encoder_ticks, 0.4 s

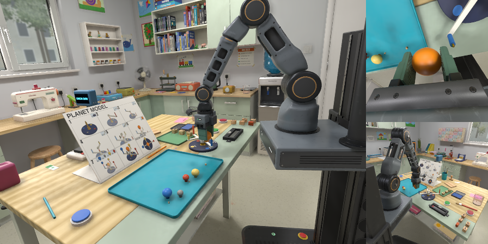R joints 4 26 126 1 28 22, 418 -23 110, 0 1 -100, -45 -89 -1, 45. Torso joints 547. Base. Camera 349 844 437, 18 -94 -28, -98 -17 -8
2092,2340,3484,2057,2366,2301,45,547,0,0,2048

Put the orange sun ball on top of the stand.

2267,2365,3372,2054,2454,2150,35,548,0,0,2048
